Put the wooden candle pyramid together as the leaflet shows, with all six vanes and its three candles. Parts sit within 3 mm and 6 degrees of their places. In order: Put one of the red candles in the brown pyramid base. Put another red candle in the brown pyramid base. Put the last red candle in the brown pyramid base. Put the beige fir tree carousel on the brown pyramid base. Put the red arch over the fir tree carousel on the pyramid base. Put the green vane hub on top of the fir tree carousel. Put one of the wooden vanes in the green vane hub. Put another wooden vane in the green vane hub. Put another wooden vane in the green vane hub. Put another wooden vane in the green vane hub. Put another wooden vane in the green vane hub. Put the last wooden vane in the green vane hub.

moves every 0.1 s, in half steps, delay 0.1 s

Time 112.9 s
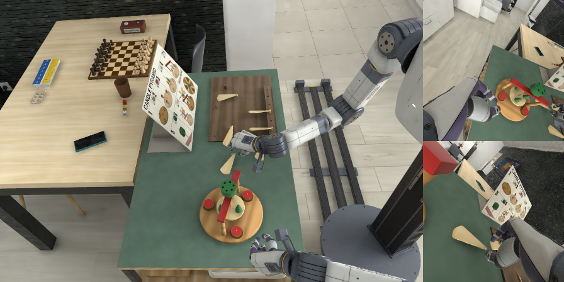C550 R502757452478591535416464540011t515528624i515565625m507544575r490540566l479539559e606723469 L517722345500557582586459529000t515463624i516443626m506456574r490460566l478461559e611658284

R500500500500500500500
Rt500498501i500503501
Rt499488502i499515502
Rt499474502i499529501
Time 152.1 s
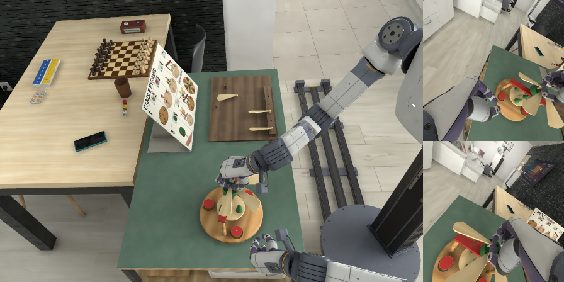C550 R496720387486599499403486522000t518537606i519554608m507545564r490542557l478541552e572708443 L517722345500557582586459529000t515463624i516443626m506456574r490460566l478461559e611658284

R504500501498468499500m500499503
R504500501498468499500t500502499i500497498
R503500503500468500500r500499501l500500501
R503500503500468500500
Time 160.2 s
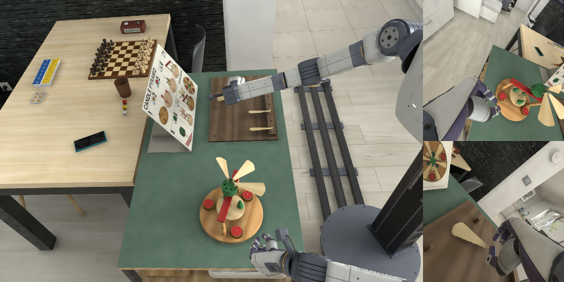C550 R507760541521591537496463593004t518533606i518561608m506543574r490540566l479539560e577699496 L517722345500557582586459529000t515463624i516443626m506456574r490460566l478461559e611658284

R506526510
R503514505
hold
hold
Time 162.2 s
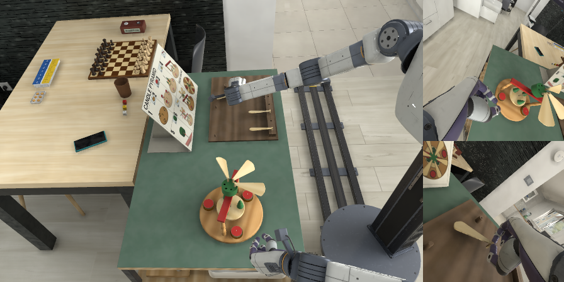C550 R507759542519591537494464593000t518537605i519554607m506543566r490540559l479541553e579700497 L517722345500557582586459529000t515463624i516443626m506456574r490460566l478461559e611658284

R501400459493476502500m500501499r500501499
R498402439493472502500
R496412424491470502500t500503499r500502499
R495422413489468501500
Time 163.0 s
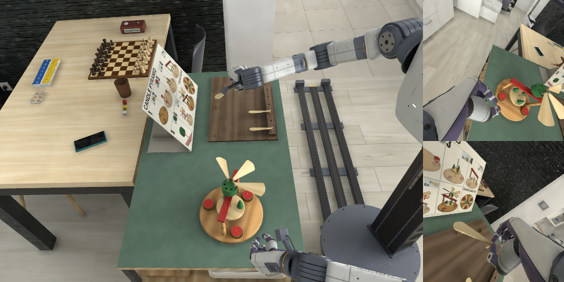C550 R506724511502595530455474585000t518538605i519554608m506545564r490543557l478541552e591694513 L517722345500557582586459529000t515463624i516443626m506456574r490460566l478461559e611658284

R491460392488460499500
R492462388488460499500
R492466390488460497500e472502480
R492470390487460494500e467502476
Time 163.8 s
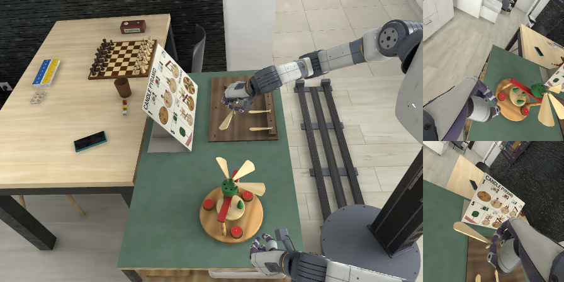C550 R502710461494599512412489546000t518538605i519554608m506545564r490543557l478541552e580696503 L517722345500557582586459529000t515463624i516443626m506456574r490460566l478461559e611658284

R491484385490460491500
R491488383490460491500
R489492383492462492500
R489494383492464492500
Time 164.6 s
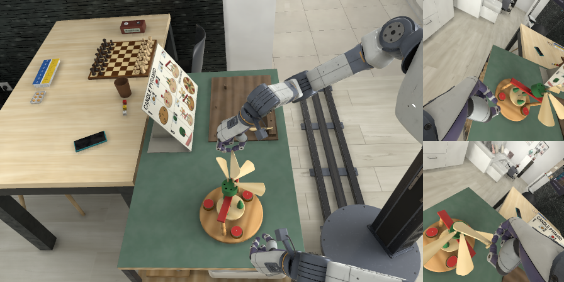C550 R498707410505600500400505493000t518538605i519554608m506545564r490543557l478541552e562697475 L517722345500557582586459529000t515463624i516443626m506456574r490460566l478461559e611658284

R491522400497476495500
R494530426497482495500e489496457
R496536453497488497500
R498538479498494499500t502503499i500496498
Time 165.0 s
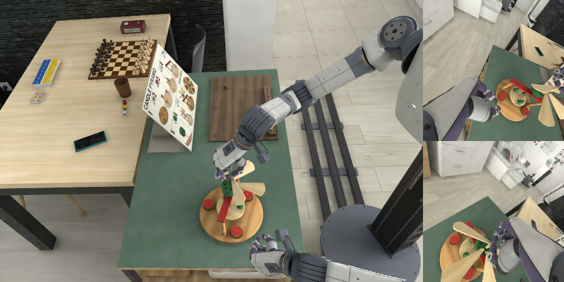C550 R497712390509600500403509477000t518538605i519554608m506545564r490543557l478541552e558696461 L517722345500557582586459529000t515463624i516443626m506456574r490460566l478461559e611658284

R500530494
hold
R500502500
hold
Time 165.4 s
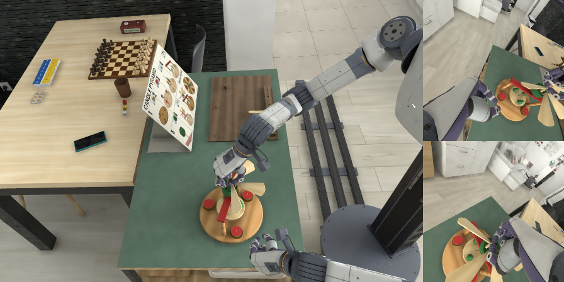C550 R497717388509600499404509475000t519537606i519554608m506545564r490543557l478541552e559698459 L517722345500557582586459529000t515463624i516443626m506456574r490460566l478461559e611658284

hold
hold
hold
R498500501
hold
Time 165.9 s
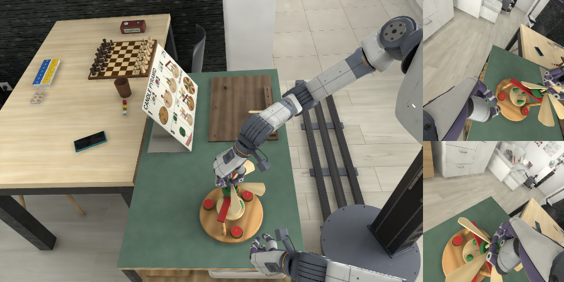C550 R497717389509600499403508475000t519537606i519554608m506545564r490543557l478541552e559698459 L517722345500557582586459529000t515463624i516443626m506456574r490460566l478461559e611658284

hold
hold
R501500502496496505500
R501500502492490512500
R501500502489488516500
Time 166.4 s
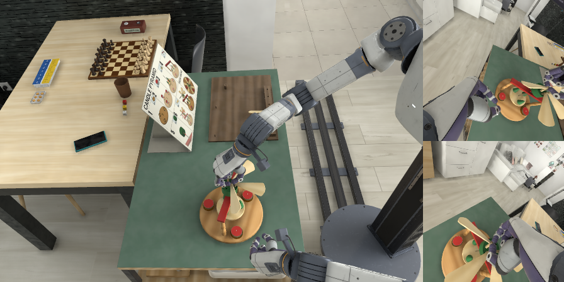C550 R497717389507600498404507474000t519537606i519554608m506545564r490543557l478541552e560698460 L517722345500557582586459529000t515463624i516443626m506456574r490460566l478461559e611658284

R501500502489490516500
R501500502490490514500
R501500502490490514500
R501502502490490514500
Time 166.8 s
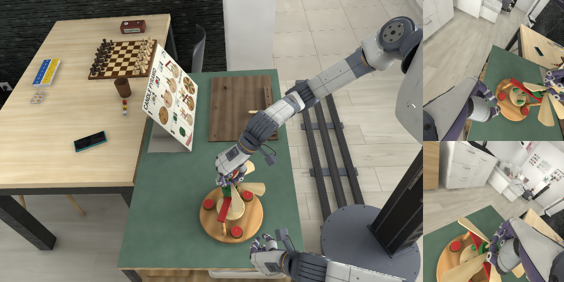C550 R496717389497600491406494466000t519537606i519554608m506545564r490543557l478541552e564701467 L517722345500557582587459529000t515463624i516443626m506456574r490460566l478461559e611658284

R499502502492490514500
R499500502493494509500t500503499
R501502502497498503500
hold
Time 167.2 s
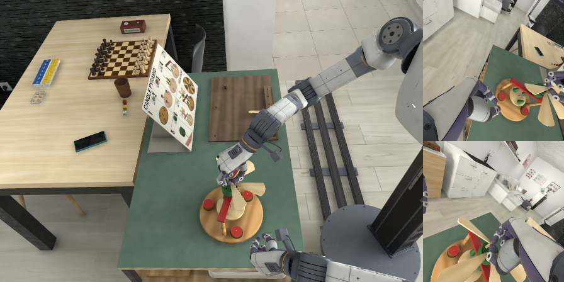C550 R496717389488598484410483461000t519537606i519554608m506545564r490543557l478541552e567703472 L517722345500557582586459529000t515463624i516443626m506456574r490460566l478461559e611658284

hold
R499504498500502500500
R497506497502504501500
hold
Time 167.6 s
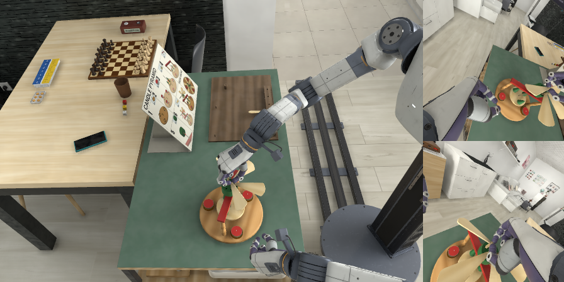C550 R496717389488598484410482461000t519537606i519554608m506545564r490543557l478541552e567703472 L517722345500557582586459529000t515463624i516443626m506456574r490460566l478461559e611658284

R500502500501502498500
hold
R500500500500500500500
hold
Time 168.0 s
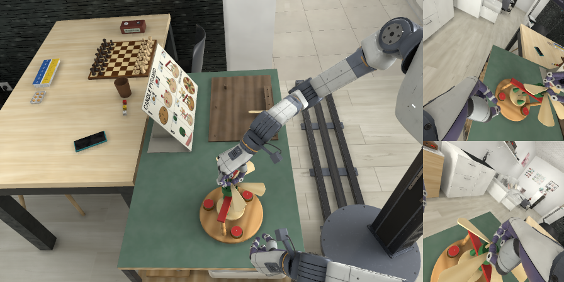C550 R496718389488598485409483463000t519537606i519554608m506545564r490543557l478541552e567703471 L517722345500557582586459529000t515463624i516443626m506456574r490460566l478461559e611658284

hold
R498498501
hold
hold
hold
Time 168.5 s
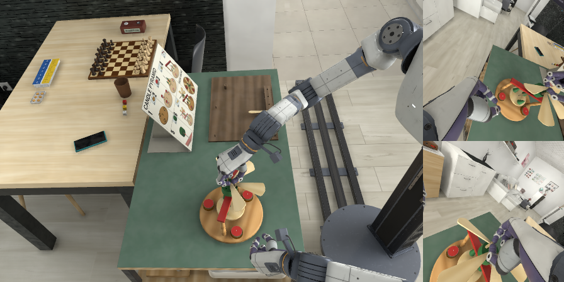C550 R496718389488598485409483462000t519537606i519554608m506545564r490543557l478541552e567703471 L517722345500557582586459529000t515463624i516443626m506456574r490460566l478461559e611658284

R500504500
R500506500
hold
hold
hold
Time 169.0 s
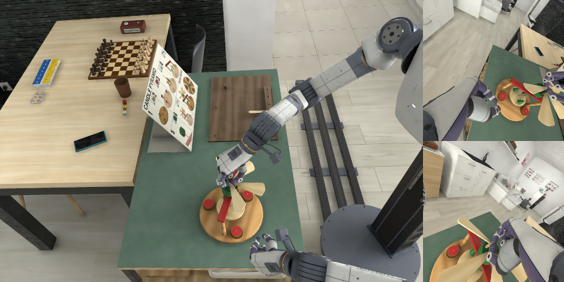C550 R496719389488598485409483462000t519537606i519554608m506545564r490543557l478541552e567703471 L517722345500557582586459529000t515463624i516443626m506456574r490460566l478461559e611658284

R500504500500492500500
R500508500500484500500
R500506500500472500500t499503499
R501502502500464500500
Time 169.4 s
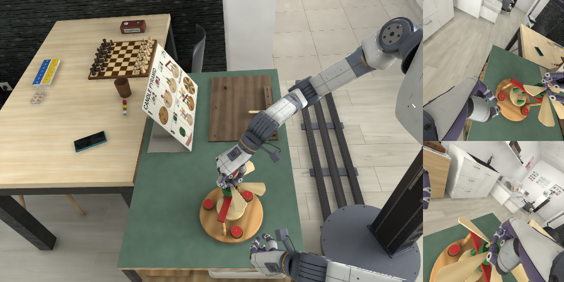C550 R496720389489598484412483455000t519537606i519554608m506545564r490543557l478541552e567703472 L517722345500557582586459529000t515463624i516443626m506456574r490460566l478461559e611658284

R501500502498464499500
R501500502498468499500
R501500502500470500500
R501500502500470500500
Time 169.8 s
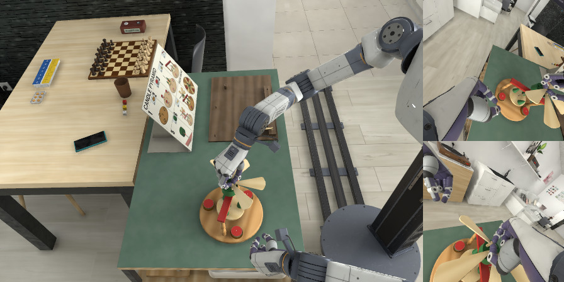C550 R496720389494598482427483434000t518539605i519552607m506545564r490543557l478541552e565699478 L517722345500557582586459529000t515463624i516443626m506456574r490460566l478461559e611658284

R499500502500470500500t500502499i500498499
R500500500500502500500
Ri500498499
hold
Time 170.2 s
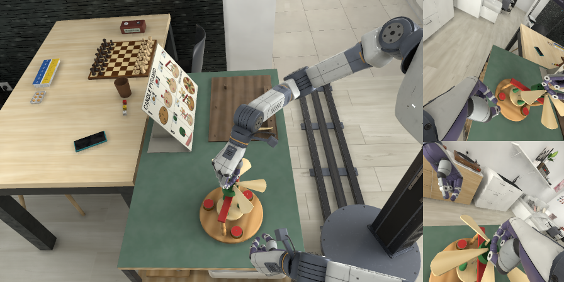C550 R496720389495598482433483428000t518540605i519552607m506545564r490543557l478541552e563697479 L517722345500557582586459529000t515463624i516443626m506456574r490460566l478461559e611658284

hold
hold
R502492499502502499500
R504486499505506497500
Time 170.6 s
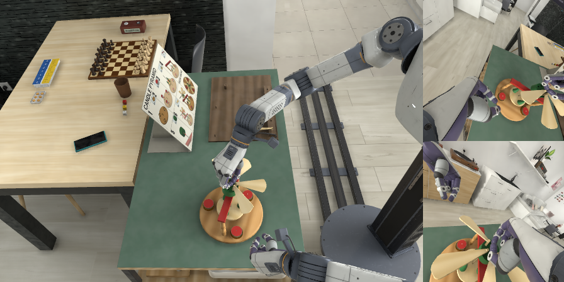C550 R496720390495598482432483429000t518540605i519552607m506545564r490543557l478541552e564697479 L517722345500557582586459529000t515463624i516443626m506456574r490460566l478461559e611658284

R507490496509514496500
R512496493514522494500
R512500493517526492500
R508502494514524494500
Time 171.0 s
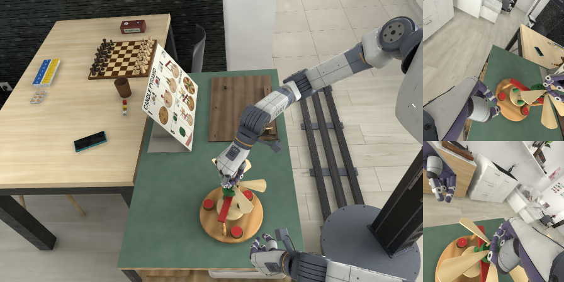C550 R499718389497599490423491437000t518540605i519552607m506545564r490543557l478541552e562697476 L517722345500557582586459529000t515463624i516443626m506456574r490460566l478461559e611658284

R503506497509514496500
R500510500
R498514501502502499500i500498499
R498514501
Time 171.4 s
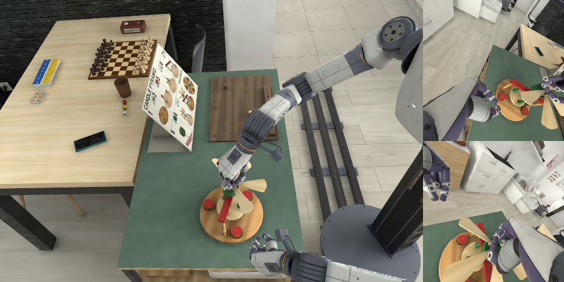C550 R499719389499600496418497443000t518540605i519551607m506545564r490543557l478541552e561697472 L517722345500557582586459529000t515463624i516443626m506456574r490460566l478461559e611658284

R498508499
hold
hold
hold
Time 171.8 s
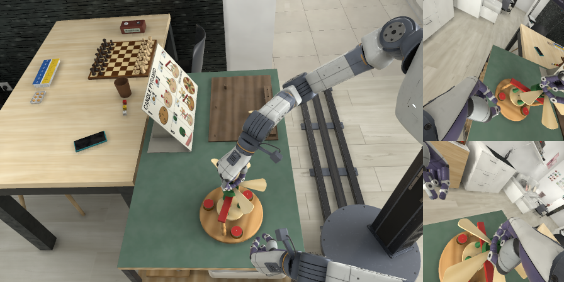C550 R499720388499600497417497444000t518540605i519551606m506545564r490543557l478541552e561697471 L517722345500557582587459529000t515463624i516443626m506456574r490460566l478461559e611658284

R499480502i500499500m500500501r500500501
R501454504500504500500t500498500i499503501m500499504r500498503l500500502
R504434514500512500500t500495501i499508501r500499503l501498504
R513432529500522500500t500494502i499508501m500499508r500498507l501498506
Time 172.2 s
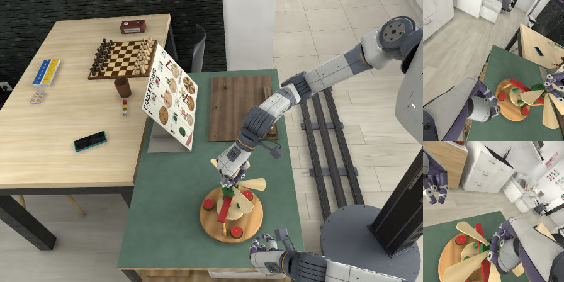C550 R499714389499600497416497446000t518539605i519553607m506544567r490541559l478541554e560696471 L517722345500557582586459529000t515463624i516443626m506456574r490460566l478461559e611658284

R524442548502530501500t500496501m500500506r500499505
R531458569502536501500m500500505r500499504l500499502
R537478589502544499500t500499500i500501500r500500502l500500501
R544494602501550498500l500500501
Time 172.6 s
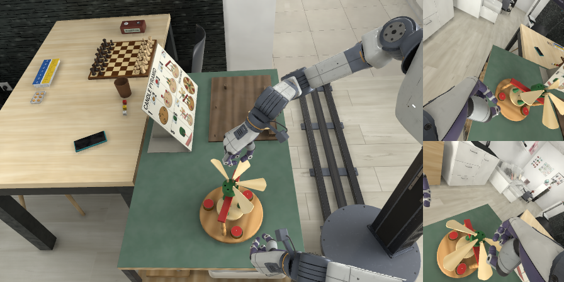C550 R505703402498600497405497468003t518534606i518560608m506543574r490540565l479539559e560694476 L517722345500557582586459529000t515463624i516443626m506456574r490460566l478461559e611658284

R548510603502554499500
R547518600503556497500
R542524595503556497500
R539530590502556499500
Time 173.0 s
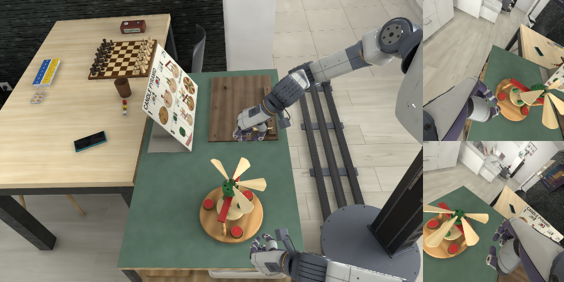C550 R514705424498600499400498508004t517533606i518561608m506543574r490540566l479539560e568697488 L517722345500557582587459529000t515463624i516443626m506456574r490460566l478461559e611658284

R538534586502554499500
R536534579503552497500e524482555
R536538579501552496500e500428587
R537542583501556496500e491400597
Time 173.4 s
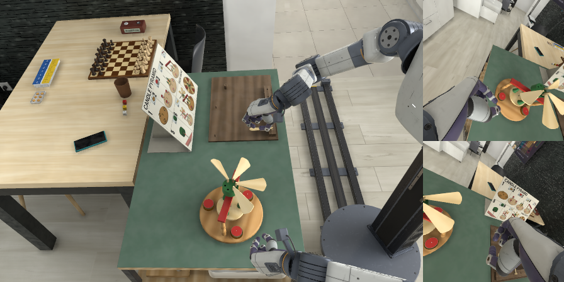C550 R522712441499600500411499546004t517533606i518561608m506543574r490540566l479539560e576698498 L517722345499557582587459529000t515463624i516443626m506456574r490460566l478461559e611658284

R536546585501556496500e499410577
R536550585501556498500e513436558
R537556583501558498500e525464544
R536560581501556496500e533484532
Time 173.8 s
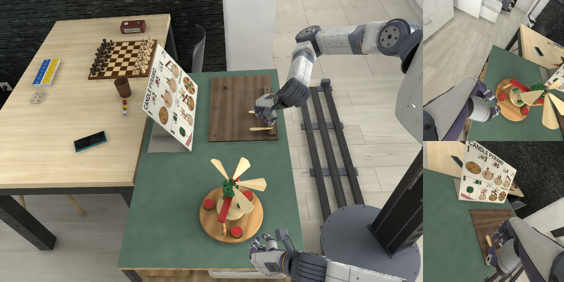C550 R531722460500600501438499579004t517533606i518561608m506543574r490540566l479539560e577680515 L517722345500557582586459529000t515463624i516443626m506456574r490460566l478461559e611658284

R536566579501554496500e536492527
R536576579501556498500
R532588571501552498500
R528594562499546498500
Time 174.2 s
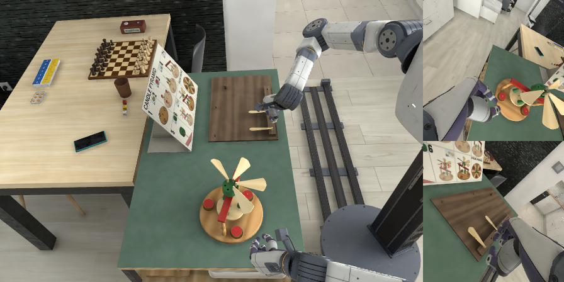C550 R538738477502600500476500597004t517533606i518561608m506543574r490540566l479539560e585677522 L517722345499557582587459529000t515463624i516443626m506456574r490460566l478461559e611658284

R521588543498538499500
R512572524500528500500
R507546510502516501500
hold
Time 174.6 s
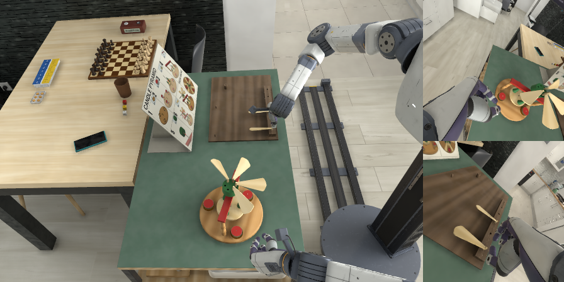C550 R542756486503600499501501600004t517533606i518561608m506543574r490540566l479539560e590683522 L517722345500557582586459529000t515463624i516443626m506456574r490460566l478461559e611658284

R500500500500500500500
hold
R500500500
R501514496
